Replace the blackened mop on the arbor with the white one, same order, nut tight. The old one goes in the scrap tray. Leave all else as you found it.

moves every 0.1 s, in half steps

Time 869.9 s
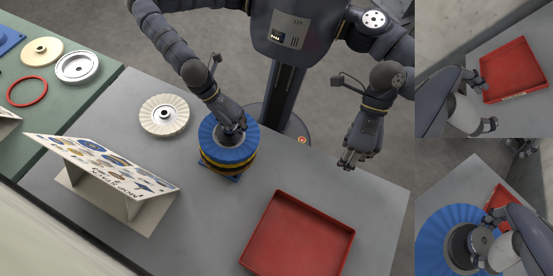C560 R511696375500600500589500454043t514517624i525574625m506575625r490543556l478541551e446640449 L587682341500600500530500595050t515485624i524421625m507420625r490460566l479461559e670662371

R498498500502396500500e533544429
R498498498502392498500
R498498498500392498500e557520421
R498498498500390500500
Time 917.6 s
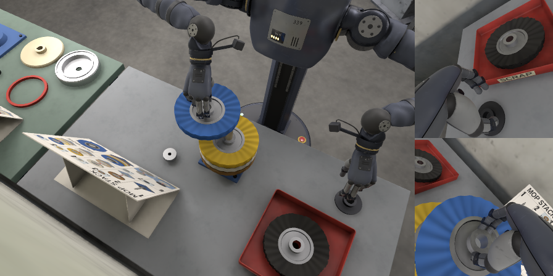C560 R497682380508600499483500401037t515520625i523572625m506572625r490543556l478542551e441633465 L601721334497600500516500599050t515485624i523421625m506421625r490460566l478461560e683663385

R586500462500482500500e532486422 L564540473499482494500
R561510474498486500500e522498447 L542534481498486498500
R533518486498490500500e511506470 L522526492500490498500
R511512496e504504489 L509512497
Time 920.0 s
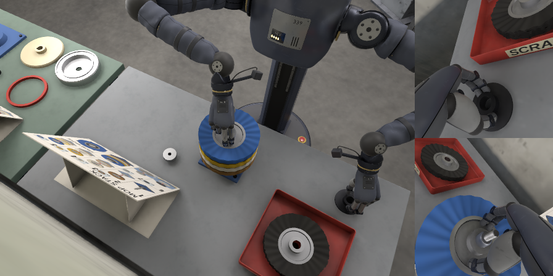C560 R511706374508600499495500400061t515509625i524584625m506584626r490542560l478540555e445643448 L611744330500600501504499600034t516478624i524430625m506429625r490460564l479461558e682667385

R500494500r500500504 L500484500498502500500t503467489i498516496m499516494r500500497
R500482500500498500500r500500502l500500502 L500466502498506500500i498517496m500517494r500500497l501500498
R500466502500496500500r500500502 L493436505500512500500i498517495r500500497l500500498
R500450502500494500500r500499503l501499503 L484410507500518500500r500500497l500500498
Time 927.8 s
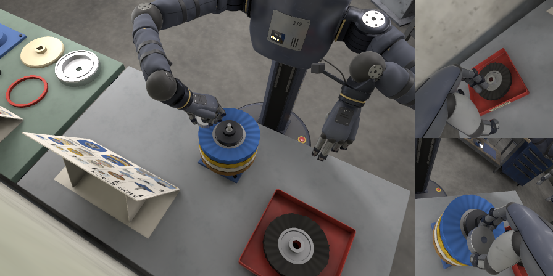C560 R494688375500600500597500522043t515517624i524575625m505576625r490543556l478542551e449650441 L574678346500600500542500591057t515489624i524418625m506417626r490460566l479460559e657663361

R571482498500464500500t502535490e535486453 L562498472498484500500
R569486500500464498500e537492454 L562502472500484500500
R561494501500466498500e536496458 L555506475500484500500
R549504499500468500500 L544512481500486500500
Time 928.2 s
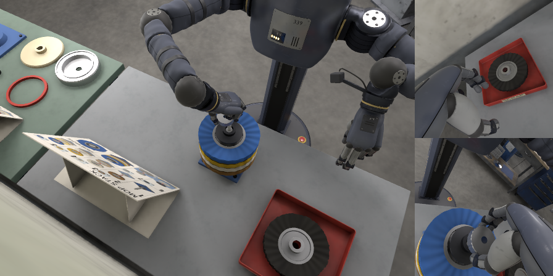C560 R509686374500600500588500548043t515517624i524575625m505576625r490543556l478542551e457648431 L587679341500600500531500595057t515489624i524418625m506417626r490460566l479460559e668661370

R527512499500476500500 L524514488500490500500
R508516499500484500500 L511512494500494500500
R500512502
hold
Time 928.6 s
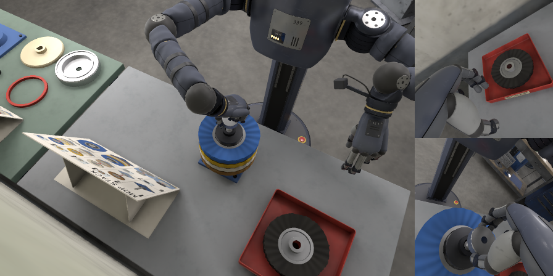C560 R511689374500600500583500556043t515517624i524575625m505576625r490543556l478542551e461649427 L589681339500600500528500596057t515489624i524418625m506417626r490460566l479460559e672661373

R500498502500500500500
hold
hold
R500506500
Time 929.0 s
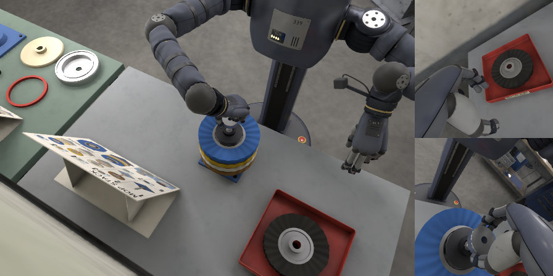C560 R511689374500600500583500556043t515517624i524575625m505576625r490543556l478542551e461650427 L589681340500600500528500596057t515489624i524418625m506417626r490460566l479460559e672661372

R500514502
R500518502
R500514502
R500508500
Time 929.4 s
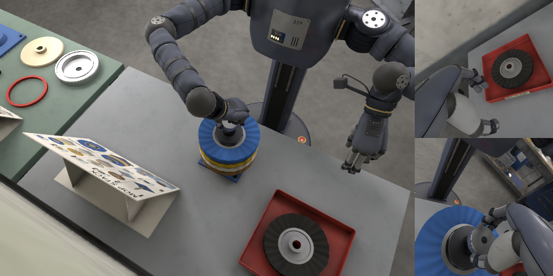C560 R511693375500600500583500556043t515517624i524575625m505576625r490543556l478542551e460652427 L589681340500600500528500596057t515489624i524418625m506417626r490460566l479460559e672661372

hold
hold
R500496502
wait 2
R500498500500466500500e524494478
R500498500500434500500
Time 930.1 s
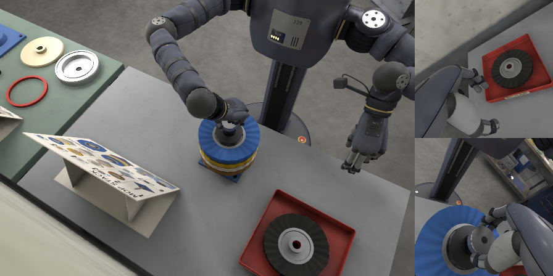C560 R511693375500600500576500565043t514517624i524575625m505576625r490543556l478542551e462651425 L589681340500600500528500596057t515489624i524418625m506417626r490460566l479460559e672661372

R502498500500424500500e550484460
R502500500500428500500
R500504502500456502500 L500500502
R500510502500484502500
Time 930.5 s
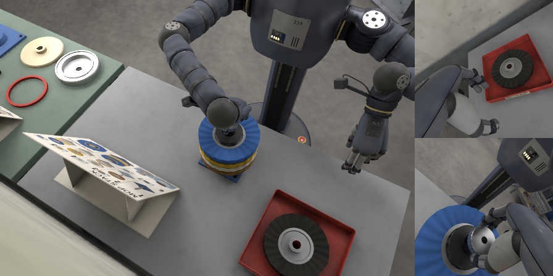C560 R511694374500600500538500593043t514517624i524575625m505576625r490543556l478542551e471650419 L589681339500600500528500596057t515489624i524418625m506417626r490460566l479460559e671661372

R500512502
R500512500500508500500
R502506500500548500500e472504519
R502500502500588500500e446500541
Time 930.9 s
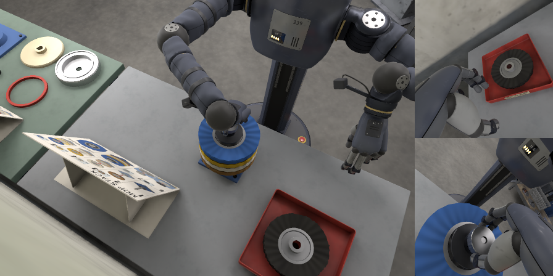C560 R511696374499600500550500587043t515517624i524575625m506576625r490543556l478542551e468651420 L589681339500600500528500596057t515489624i524418625m506417626r490460566l479460559e671661372

R500500502500606500500
R500500502500608498500e429500569
R500500500498608498500
R500500500498610500500e436484584
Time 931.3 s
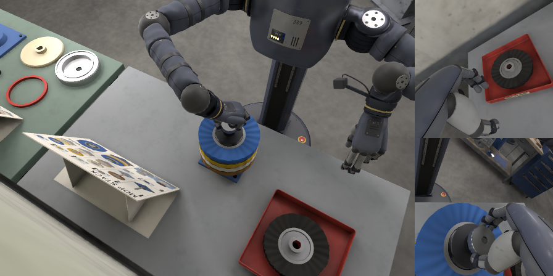C560 R511696374499600500597501523043t514517624i524575625m506576625r490543556l478542551e453651435 L589681340500600500528500596057t515489624i524418625m506417626r490460566l479460559e672661372

R500500500498610500500
R498500500498606498500e460464574
R498500500498594498500
R500500500500582500500
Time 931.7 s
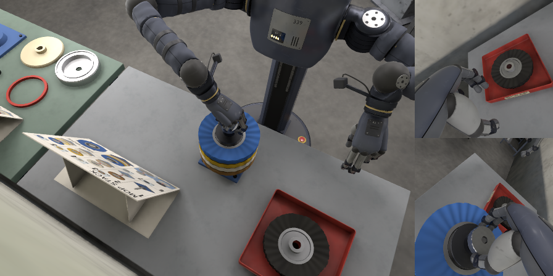C560 R511696375500600500585500447043t514517624i524575625m506576625r490543556l478542551e445643450 L589681340500600500528500596057t515489624i524418625m506417626r490460566l479460559e672661372

R498498500500576500500t505535490i497482496m501482495e504440525
R498498500498572500500
R500498500498572500500e519438505
R500500502500572500500e528440491
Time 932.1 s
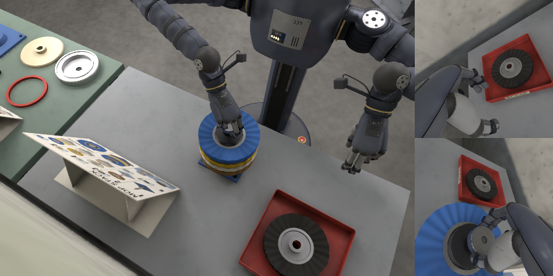C560 R511696374500600500544500410043t515517624i524575625m507576626r490543556l478542551e447630453 L589681340500600500528500596057t515489624i524418625m506417626r490460566l479460559e672661372

R500500502502576500500
R500500500500580500500
R500500500500586500500e543470455
R500500500500596500500
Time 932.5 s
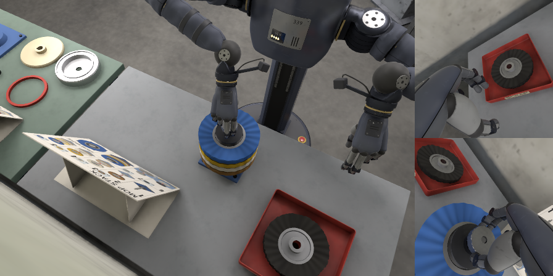C560 R511696374500600500486500401043t515518624i524576625m507576626r490543556l478542551e454622447 L589681340500600500528500596057t515489624i524418625m506417626r490460566l479460559e672661372

R500500500500606500500e574470428
R500500500500610500500
R500500500502610500500e582486429
R500500500502610500500
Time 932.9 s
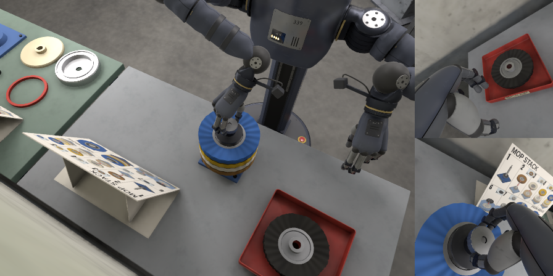C560 R511696374501600500418500443043t515517624i524576625m507576626r490543556l478542551e470617432 L589681340500600500528500596057t515489624i524418625m506417626r490460566l479460559e671661372

R500500500502610500500
R500500502502610500500e557518451
R500502502500608500500t502522495i499489498m499489497
R500502502500608500500t500504500i500498500m500498500e542520467
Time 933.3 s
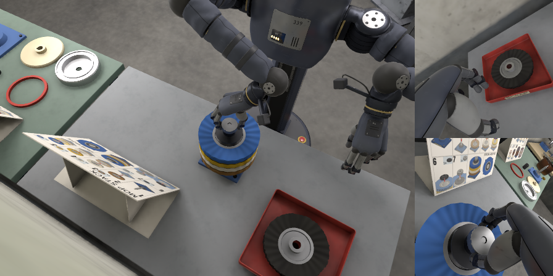C560 R511696374500600499403500522044t515517624i524576625m507576626r490543556l478542551e483621421 L589681339500600500528500596057t515489624i524418625m506417626r490460566l479460559e671661372

R500500502502592500500t500499500i500501500m500501500
R500500500502548500500t500498500i499503500m500503500
Rt500498500i499504500m500504500
Rt500494500i500506500m500506500r500499502l500499501
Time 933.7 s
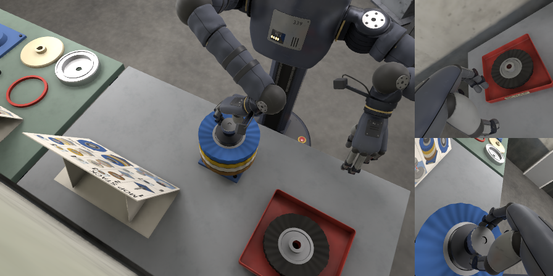C560 R511696374500600501420499560050t515514625i523579626m507579626r490543556l478542551e487623418 L589681339500600500528500596057t515489624i524418625m506417626r490460566l479460559e671662372

R500500502498500500500t500494500i500506500r500497503
R500500500t500497500i500503500r500498506l501498505
Rr500499504l501499504
Rr500500503l501499506
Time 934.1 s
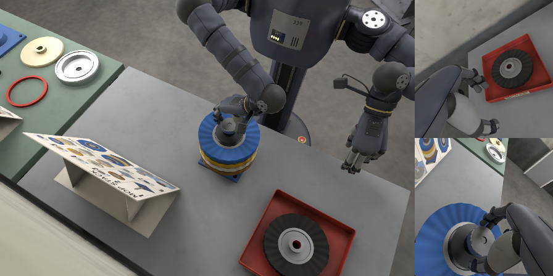C560 R511696374500600500420500561060t515509625i523584626m507584626r490540560l478540554e487623418 L589681340500600500528500596057t515489624i524418625m506417626r490460566l479460559e671662372

R500500500500496500500t500501500r500501504
R500500500500462500500l501499503e496484509
R500500502500420500500r500500502l500500502
R500498502500398500500r500500502l500500501
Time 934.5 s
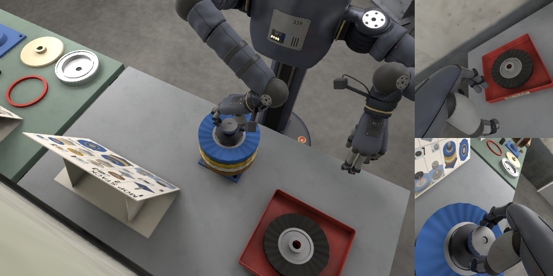C560 R511697374500600500406500534059t515510625i523584626m507584626r490541565l479539559e485620420 L589681339500600500528500596057t515489624i524418625m506417626r490460566l479460559e672661372

R500498502500392500500e460472540
R500500502500392500500r500500501
R500500500500392500500e438484552
R500498500500392500500
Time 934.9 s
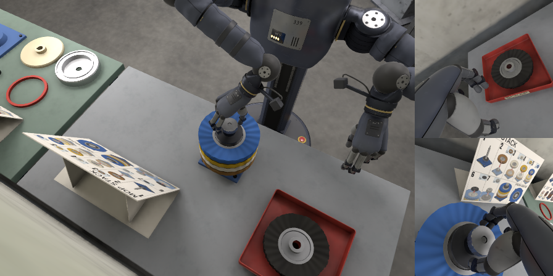C560 R511697374500600500412500453059t515510625i523584626m507584626r490541566l479539560e474616430 L589681340500600500528500596057t515489624i524418625m506417626r490460566l479460559e672661372

R500498502500392500500e423506568
R500500502500394498500
R498500502500394498500e422528574
R498500500500404498500
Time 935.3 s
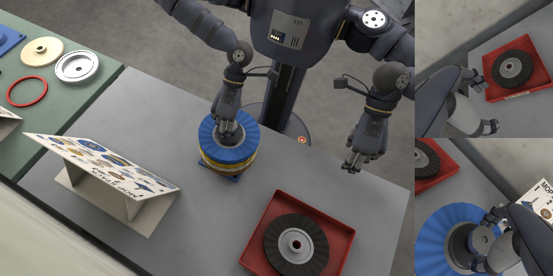C560 R511696375500600501475500403059t515510625i523584626m507584626r490540566l479539560e457619445 L589681340500600500528500596057t515489624i524418625m506417626r490460566l479460559e672661372

R498500500498418498500e461516550
R498502500500426498500
R498500500500430500500
R499498496498434498500
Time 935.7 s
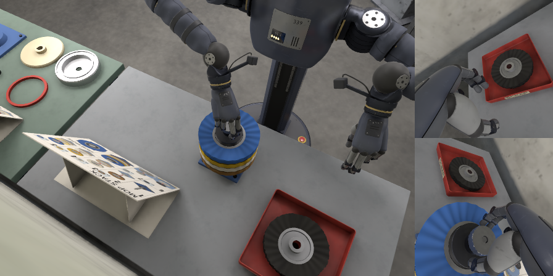C560 R512696375499600500534501406059t515510625i523584626m507584626r490540566l479539560e450623453 L589681340500600500528500596057t515489624i524418625m506417626r490460566l479460559e672661372

R496500497500434498500e471566503
R496502499500432500500
R498502500500428500500
R500500500500424500500
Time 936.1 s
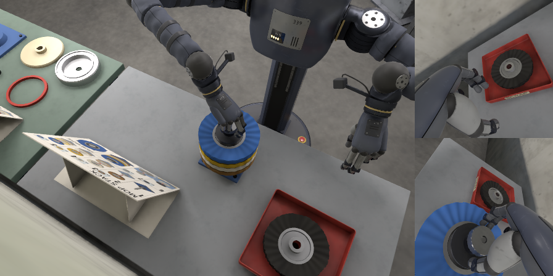C560 R511696374500600500576500435059t515510625i523584626m507584626r490540566l479539560e445638452 L589681340500600500528500596057t515489624i524418625m506417626r490460566l479460559e672661372

R502500500500414500500
R500500500500402500500e525546439
R500500498500392500500
R500500498500390500500e555522416
